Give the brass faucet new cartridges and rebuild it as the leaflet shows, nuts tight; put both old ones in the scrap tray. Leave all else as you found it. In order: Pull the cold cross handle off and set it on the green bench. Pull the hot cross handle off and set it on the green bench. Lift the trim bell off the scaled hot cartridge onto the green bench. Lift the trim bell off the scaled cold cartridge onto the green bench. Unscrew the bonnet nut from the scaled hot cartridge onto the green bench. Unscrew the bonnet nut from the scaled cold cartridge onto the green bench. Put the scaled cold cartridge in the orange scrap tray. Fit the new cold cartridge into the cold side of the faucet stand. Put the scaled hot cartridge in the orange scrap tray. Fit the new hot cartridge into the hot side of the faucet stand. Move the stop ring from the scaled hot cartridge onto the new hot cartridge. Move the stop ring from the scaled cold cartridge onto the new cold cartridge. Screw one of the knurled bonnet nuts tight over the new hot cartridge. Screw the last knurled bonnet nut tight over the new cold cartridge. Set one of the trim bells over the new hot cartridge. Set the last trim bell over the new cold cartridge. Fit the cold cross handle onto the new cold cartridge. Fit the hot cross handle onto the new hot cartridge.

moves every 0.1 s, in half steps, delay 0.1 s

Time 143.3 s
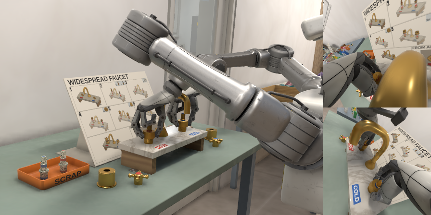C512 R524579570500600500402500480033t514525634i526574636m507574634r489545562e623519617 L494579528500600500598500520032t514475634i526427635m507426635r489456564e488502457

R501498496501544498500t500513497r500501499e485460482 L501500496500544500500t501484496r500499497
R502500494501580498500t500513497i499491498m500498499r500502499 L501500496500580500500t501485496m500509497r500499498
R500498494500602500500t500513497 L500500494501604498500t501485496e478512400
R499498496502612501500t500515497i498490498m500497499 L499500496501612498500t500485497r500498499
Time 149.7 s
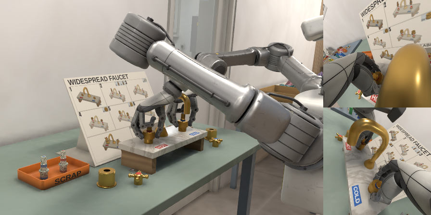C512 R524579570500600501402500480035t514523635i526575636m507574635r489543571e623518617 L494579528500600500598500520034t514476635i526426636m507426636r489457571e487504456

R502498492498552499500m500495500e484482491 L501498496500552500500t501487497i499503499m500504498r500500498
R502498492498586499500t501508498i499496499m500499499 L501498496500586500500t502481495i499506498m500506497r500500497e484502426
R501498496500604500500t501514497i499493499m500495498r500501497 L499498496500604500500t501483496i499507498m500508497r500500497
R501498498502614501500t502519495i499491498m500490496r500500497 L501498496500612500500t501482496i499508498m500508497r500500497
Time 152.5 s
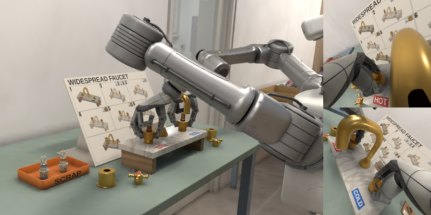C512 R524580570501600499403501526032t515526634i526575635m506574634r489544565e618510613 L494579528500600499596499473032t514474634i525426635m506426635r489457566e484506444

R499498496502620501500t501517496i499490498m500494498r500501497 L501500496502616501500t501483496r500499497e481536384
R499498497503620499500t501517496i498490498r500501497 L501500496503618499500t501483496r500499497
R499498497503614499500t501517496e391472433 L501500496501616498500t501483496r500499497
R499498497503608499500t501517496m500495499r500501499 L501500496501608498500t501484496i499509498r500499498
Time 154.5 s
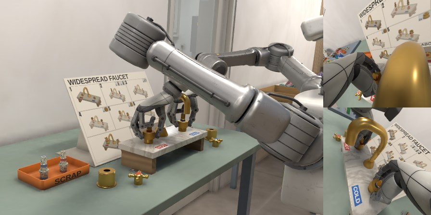C512 R524580570501600500400501504032t515526634i526575635m507574635r489543569e621514615 L494580528500600500600500496034t515474634i525424635m507425635r489456569e486504451

R499498496502610501500t501517496i499491498m500494498r500500497 L499498496502608501500t501483496i499505499m500509497r500500497
R497498495503618499500t501516496i499490498m500493498r500500497e403442441 L499498497502616501500t501484496r500500497e477532383
R497498495503618499500t501516496r500500497 L499498497501618498500t501484496r500500497
R499498497503616499500t501517496r500501497 L501500498501616498500t501484496r500499497
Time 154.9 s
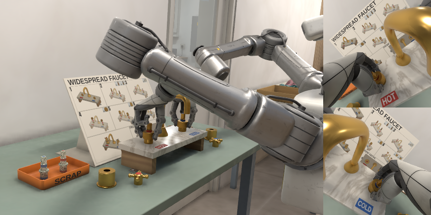C512 R524580569500600499425501566032t515526634i526574635m507574635r489543566e610505608 L494580528499600499575500434033t515473634i525424635m507425635r489456566e483508435

R499498497503610499500t501517496m500494498r500501497 L501500498503610497500t501484496m500510497r500499497
R499498497504594499500t501511498i499495499m500496499r500500499 L500498500505592497500t500490498i500503499m500507498r500500499
R499498497504554499500t500503500i500499500m500499500r500499501 L500498500505552497500t500498500i500501500m500502500r500501501
R501498498503506499500t500500499i500501500m500501500r500499502e489496490 L502498501503506499500t500501500i499500500m500499500r500501502
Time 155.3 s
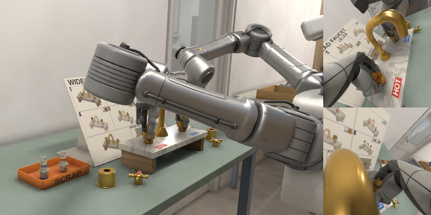C512 R524580569500600500488500599033t514525634i526574636m507574635r489544563e590502596 L494580528499600500513500401033t515473634i525423635m507425635r489456563e479520419

R503498499500454500500t500499500i500501500e530496518 L504498499499454497500i500499500
R503498499500416500500i500501500m500500499 L506498500499416497500t500501500i500499500m500499500
R506498502500396500500t500499500i500501500m500500499 L504496501500394500500t500501500i500499500m500499500
R506498502500388500500t500498500i500503500m500502500 L503496503499386502500
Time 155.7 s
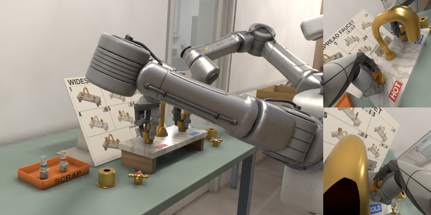C512 R524580569500600500450500587036t514524634i526575636m507576635r489543564e596501600 L494580527501600500549499413036t514474634i525421635m507423636r489457565e480515422

R504498501498384499500e602540562 L501498503499382502500t500501500
R502498501497382501500t500502500i500498500m500500501r500500507 L502498501499382504500t500499501m500502500r500500507
R502498501497388501500t501505500i500494500m500496500 L502498501497388503500t500500501i501503501m500505500
R502498501497396501500t501505500m500495500 L502496501497394503500m500505500r500500505
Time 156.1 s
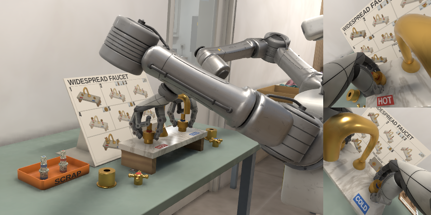C512 R524580569502600501401501514035t514524634i526575636m507576635r489543570e618511613 L494580528501600501599499485037t514476635i525422635m507425636r489457570e484506447

R499498502497424503500t500501500i500499500m500498500 L503498499497422501500t500500499i500504500m500505500
R499498502496462505500t500507499i499496499m500497499r500500499 L503500499497462501500i500506499m500500499
R501498498497514501500t501514497i499493498m500496498r500500497e497512503 L501498496497514501500i500506499m500500499
R502498494498560499500t502519495i498490497m500493497 L501498496497560501500t500498500i499500500m500503499
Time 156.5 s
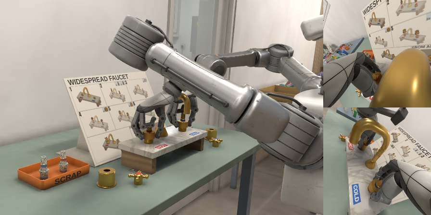C512 R524580570500600501401500485033t514525634i526574636m507574635r489543570e623518617 L494580528500600500599500515035t514477634i526426635m507425635r489457572e486505455

R502498494498590499500t501517496m500494498r500500497 L501498496500590500500t501491499i499502500m500507499r500500498
R500498494500608500500t501517496i498489497m500493498r500500497 L502498494501606498500t501485497i499506498m500509497r500500497
R500496494500616500500t501517496r500500497 L501498496501616498500t501482496i499509498m500510497r500500497e479528384
R499496496503618499500t501517496r500500497 L501500496503618499500t501484496r500500497
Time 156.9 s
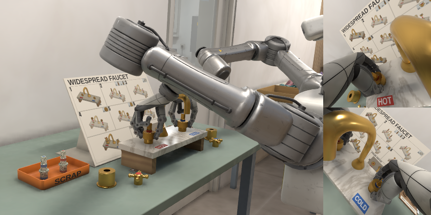C512 R524580570500600499410501544031t515526634i526574635m506573634r489543566e616511613 L494580528500600499590500456032t514474634i526426635m507427636r489457569e483507442

R499496496503618499500t501517496r500501497e387466434 L503498497503616499500t501484496r500500497
R497496495504614499500t501518496r500501497e391468427 L502500494503612499500t501484496r500500497
R499496496504602499500t501514497i499492499m500495499 L501498496503602499500t500488497i499507498m500509497
R499496497503566499500t500506499i500497500m500498500r500499500 L501498498503564497500t500496499i500503499m500504499r500500501
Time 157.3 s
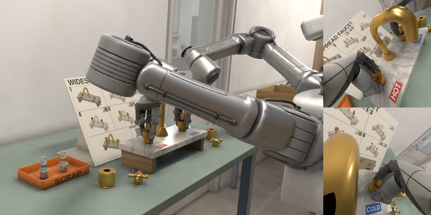C512 R524580570499600499469501595032t514525634i526574635m506573635r489544563e597503601 L494580528499600499530499405032t515474634i525426635m507426636r489457566e480515423

R499498497501522498500t500500499i500501500m500500499r500499502 L501498498503520497500t500501500i500501500m500501500
R501498498501468498500t500499500m500500499 L503498497501466498500i500499500m500499500
R501498498502426501500i500501500m500501500e552500534 L503500497499426497500t500501500
R503498499500400500500t500499500i500501500 L503500499500400500500i499500500m500500499
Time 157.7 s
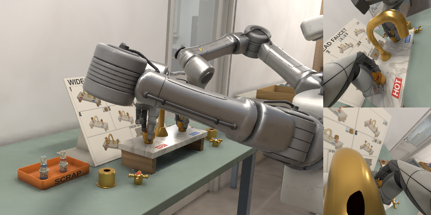C512 R524580569500600500464500593035t514524634i526575636m506576635r489543564e595502600 L494580528500600500535500406036t514475634i526423636m507423636r489457567e480516421

R504498499500388500500t500498500i500503500m500502500 L502498501500386500500t499503500i499499500m500499499
R504498501498384499500t500497500e604536561 L502496501499382502500t500502500m500499499e517450611
R504498501497384501500t500501500i500499500m501501500r500500502 L502498501497382501500t500501500i500501499m500501499r500500503
R504498501497388501500t501505500i500494500r500500507 L502498501497386503500t501496501i500501500m500505500r500500505
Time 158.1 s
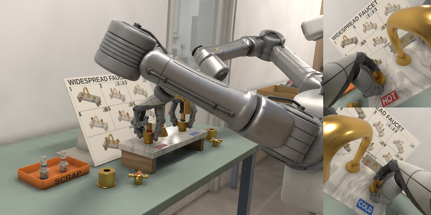C512 R524580569502600501412501548040t514522634i526578636m506577635r489543564e609506608 L494580528501600501587499451039t514477634i525422636m507423635r489457567e482508434

R502498501497392501500t501506500 L502498501497390503500r500500504
R499498502497412503500t501505500i500493499 L502498501497410503500t501496500i500499500m500504500e522490593
R499498502496450505500t500504499i499496499m500498500 L501498498497448501500t500495499i500502500m500502499
R500498500497498503500t501512497i499494498m500495498r500501497 L501498496499496502500t501489497i500506499m500505498r500500497
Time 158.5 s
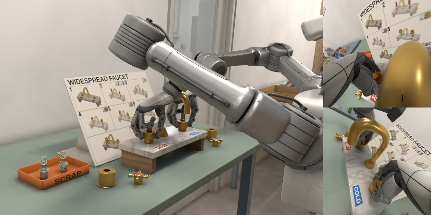C512 R524580569500600501402501482035t514524635i527573636m507577635r489543571e622517616 L494580528500600501599500517036t514476635i525423635m507426636r489457572e487505455

R501500498498550499500t502518495i498491497m499492497r500500497 L499498496500548500500t501483496i499509499m499508497
R501498496499586497500t501517496m499494498r500500497e462440469 L499498496500586500500t501483496i499507498m499509497r500500497
R499498497500606500500t501516496i498489497r500500497 L499498496500606500500t501483496i499508498m500510497r500500497
R499498497502616501500t501516497m500494499r500500497 L501498496500614500500t501482496r500500497
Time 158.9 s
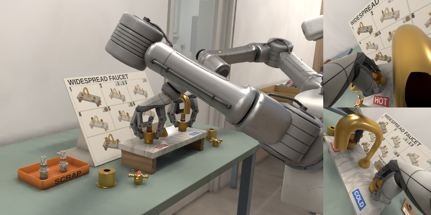C512 R524580569501600499402501521032t515527634i526574635m506575634r489544568e620513614 L494580528500600500598500478032t515474634i525425635m506426635r489457568e485505449

R499496497502618501500t501516497r500500497e398450440 L501498496500616500500t501483496r500500497
R499498497503618499500t501517496r500501497 L501498496503616499500t501483496r500499497
R500498500503614499500t501517496i498490498r500501497 L501498496503612497500t501483496r500499497
R501498498503606499500t501516496i498491498m500496499 L501498498503606497500t501485497i499507499
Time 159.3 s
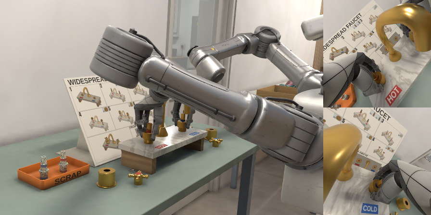C512 R524580569499600499457501590032t514526634i526573635m506574634r489545563e598502601 L494580528499600499543499410032t515473634i526425635m507425636r489456563e480515423

R503498499503574499500t500507498i499496499m500498499r500499500 L500498500503572499500t500494499i500504500m500505499r500501500
Rt500499500i501500500m500500499r500499502 Lt500501500i500501500m500501500r500501502
R503498499501478498500m500501500 L503498499501476498500i500500499m500499500
R503498499501432498500t500499500i500501500e546498527 L504500499501432498500t500501500i499499500
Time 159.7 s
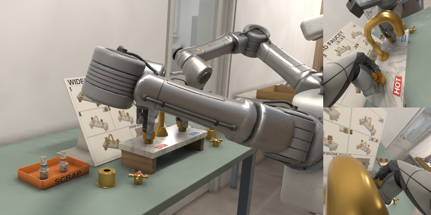C512 R524580569499600500487500599034t514524634i526574636m506575634r489544564e590502597 L494580528499600500513500401034t514474634i526424636m507425636r489457564e479521419

R504498499500404500500m500501500 L504500499501404498500m500499500
R506498502500390500500t500498500i500502500m500501500 L504496501500390500500t500502500i500499500m500499500
R504498501500386500500t500497500i500503500m500502500 L501496503499384502500t500503499i500498499m500497499
R504498501497384501500e599544557 L501498503497382503500t500503500m500498499
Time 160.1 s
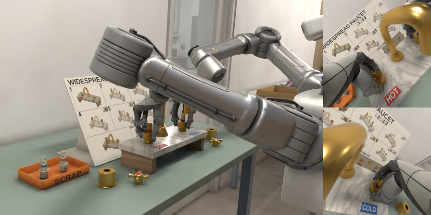C512 R524580569501600501420500560038t514522634i526576636m506578635r489544564e608505607 L494580527501600501579499439038t514476634i526421635m507422636r489457565e482509432

R504500501497386501500t501504500i499495500m501498501r500500507 L502498501497384501500t501495500i500504500m500505499r500500507
R504498501497390501500t501506500m501496501 L504496499497390501500t501496500i500504500m500505500
R499498502497404503500i499494500m500496500 L503498499497404503500t500499500i500504500m500505500
R497496501497442503500t500501500i500497499m500499499 L502498501497442503500t500501500i500504500m500505500
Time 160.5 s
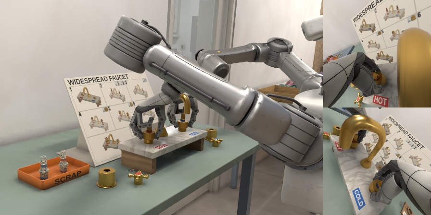C512 R524580569501600502400501496034t514525634i526574636m507576636r489544571e620513614 L494580528501600501600499503035t514476634i526424635m507425635r489457571e485506449

Rt501508498i499495498m500497498r500500499 L503500499497476501500t500496499i500501500m500501499
Rt501515497i499492498m500494498r500500497 Lt501488498i499503499m500503498r500500498
R501498498497500501500t502519496i499490498m500493498 Lt502482496i499505498m499507497r500500497
Rt501518496r500500497 Lt501482496i499507498m499509497r500500497
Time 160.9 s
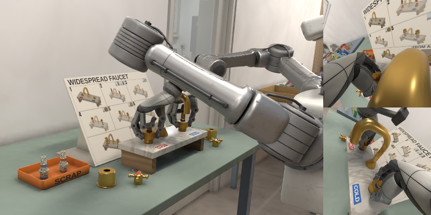C512 R524580569500600501402500480032t514525634i526573636m507574634r489544569e623518617 L494580528500600501598500521033t514474634i526425635m507425635r489457570e486506457

Rt501518495i498490497r500500497 Lt501483496r500500497
R501498498500510500500t502523493i498487496m499491497r500500497 L499498497500510500500t501479495i499510498m500511497r500500497
R501498496501542498500t503534488i497481494m499486495r500500497 L499498497500542500500t503468489i498516496m500517494r500500497
R501498496501576498500t504536487i497480494m499484494r500501497 L499498496500576500500t503465487i498517495m500517493r500500497e486498432
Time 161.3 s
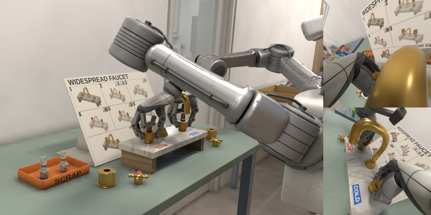C512 R524580570500600500401500485031t515526634i527573636m507573634r489544565e623518617 L494580528500600500599500515032t515474634i526426635m507426635r489457566e486506457

R499498496501600498500t504536487i497479494r500501497 L499498496500600500500t504464486i498517495m499518493r500499497
R499498496502612501500t504536486r500501497e422438450 L501498496501612498500t504464486r500499497
R499498496502618501500t504536486r500501498 L501500496503616499500t503464487r500499497
R499498496503618499500t504537486 L499500496503618499500t503465487r500499498
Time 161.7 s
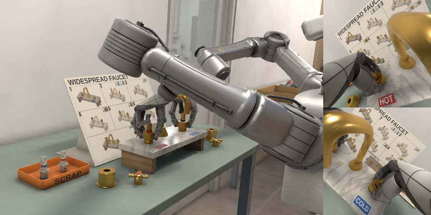C512 R524580570500600499415500553030t515526634i527572636m506572634r489545562e614507610 L494580528500600499585499447030t515473634i526426635m506426635r489456563e483508440

R499498497503616499500t504537486r500502499e391472433 L501500496501614498500t503465487e484550407
R499498497503610499500t504537486 L501500496501608498500t503465487r500498499
R501498498503586499500t504537486i496481493 L501498498505586497500t503465487
R501498498503546497500t504537486 L500498500505546497500t503466487i497518495m500519492
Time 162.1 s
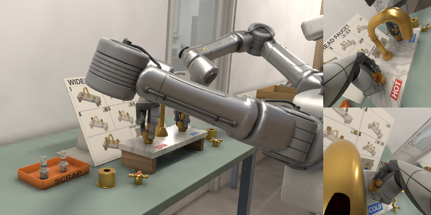C512 R524580570499600499478501598030t515526634i527572636m506572634r489547560e595501598 L494580528499600499522499403030t515472634i526426635m506426635r489454561e480517422

R501498498t504537486 Lt503465487
Rt504537486 Lt503465487
R501498498500500500500t504537486 Lt502465487
Rt504537486 Lt502465487
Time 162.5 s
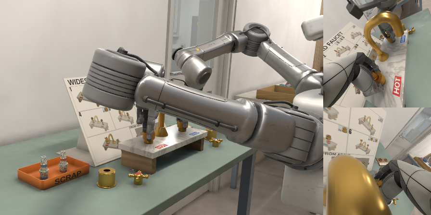C512 R524580569500600500490500599030t515526634i526572636m506573634r489547560e589501595 L494580528500600500511500401031t515472634i525426635m506426635r489453560e479522418

Rt504537486 L501498498t502465487
Rt502521494i498489497m500491497 Lt501480494i499510497m500511496
R499498497500498500500t500502500i500499500m500499500 L501498498500498500500t500498500i500501500m500501500
R499498497500478500500t500499500i500501500m500501500 L501500498498478499500t500501500i500499500m500499500
R501498498498442499500 L503500499498442499500
R503500499498410499500i500501500 L503500499498412499500t500500499i499500500
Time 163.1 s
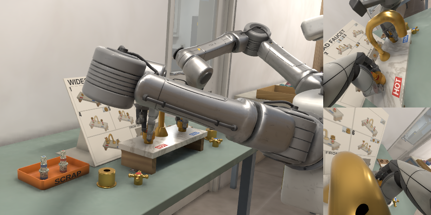C512 R523580569500600500472500596035t514524634i526574636m506575635r489547560e593501598 L494580528501600500528499404035t515474634i526423635m506424635r489453560e479518420

R506498500500394500500t500499500i500501500m500500499e588516558 L504496499499394502500t500501500i499500500m500499500
R506498500499386502500t499496500i500504500m500503500 L504496501499386502500t499504500i499497500m500496500
R504498499497384501500t499495500i500505500m501506500r500498505 L503496503499382504500t499505500i500496500m500495500r500502505e520452620
R504500501497384501500t501503500i499495500m501499501r500496511 L501498503497384503500t500498500i501500500m501503500r500503511
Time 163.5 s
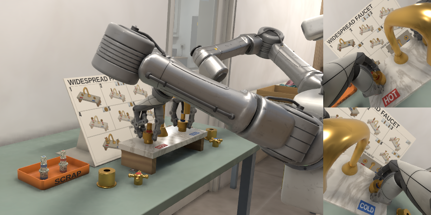C512 R524580569501600501418500557039t514521634i526577636m506577635r489547560e607503606 L494580527502600501582499443039t514477634i525421636m506422635r489453560e481510431

R504500501497388501500t501507500m501496501r500497510e573560547 L504498501497388503500t501495500i501500500
R501498503497398501500i499493499m500495500 L503498499497398503500m501505500
R499496502497430503500t500502500i500497499m500499500e526564529 L503498499497430503500t500501500m500505500
Rt501512498i499491498m500495498r500500499 L501500498497468501500t500497499i500503499m500502499
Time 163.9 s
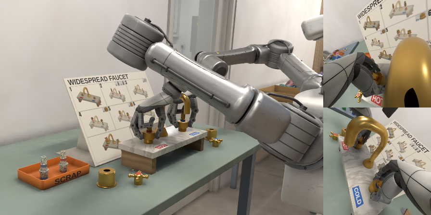C512 R524580569501600501401501487034t514524635i526574636m507575636r489543571e621514615 L494580528500600501599500514037t514476634i526420636m507425636r489456571e486505453

Rt502526493i498485496m500489496r500500497 Lt502482496i499510498m500508497r500500498
Rt504538486i497478493m499483493 L502498494500502500500t503469491i498515497m499514494r500500497
R502498494500530500500t503531489i497481494m499488495r500500497e489490494 L501498496500532500500t502474493i499510498m499512495r500500497
R502498494501568498500t502526492i498483495m500490496r500500497 L501498498500568500500t502478494i499508499m499512496r500500497
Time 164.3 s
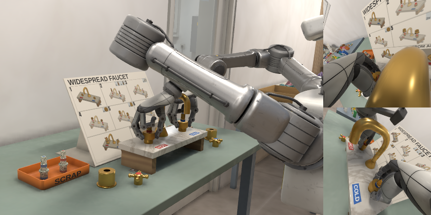C512 R524580570500600500402500482030t515527634i526574636m506573635r489543569e623519617 L494580528500600500598500518032t515473634i525425635m506426635r489456569e487505457

R500498494501596498500t502527491i497482494r500500497 L499498496500596500500t502474492i499509498m500513495r500500497
R499498496500610500500t503530490i497480494m500487496r500500497 L499498496500610500500t502471490i499511497m500515494r500500497e477518394
R499498496502618501500t503534487i496479493m499486494r500501497 L499500496500616500500t503468488i499513496m500517493r500500497
R499498496503618499500t504536486m499485494r500501497 L501498496503618499500t503466488i499514496r500499497
